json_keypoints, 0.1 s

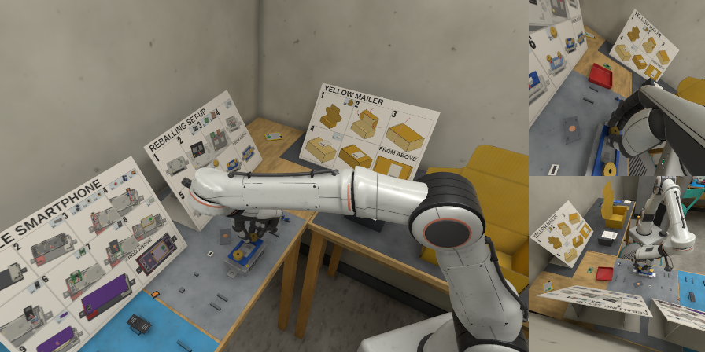R 475 398 64, 0 0 -100, 50 -86 0, 13, tips 19 49 176, 34 80 177, 9 87 178, -14 61 80, -31 60 72. Camera -94 544 752, 74 -23 -63, -28 -96 2
{"arm": {"points": [475.1, 397.8, 183.7, 466.2, 412.3, 63.8, 483.0, 383.5, 63.7], "thumb": [19.1, 49.0, 176.0], "index": [34.5, 80.4, 176.9], "middle": [8.7, 86.9, 178.2], "ring": [-14.2, 60.5, 79.6], "little": [-31.3, 59.7, 72.4]}}

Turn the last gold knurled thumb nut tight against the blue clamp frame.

{"arm": {"points": [474.2, 395.4, 183.6, 469.4, 404.6, 63.6, 477.1, 385.9, 63.6], "thumb": [29.8, 79.9, 164.0], "index": [31.5, 70.0, 172.5], "middle": [7.8, 69.0, 170.1], "ring": [-14.3, 60.5, 79.2], "little": [-30.7, 59.7, 72.5]}}
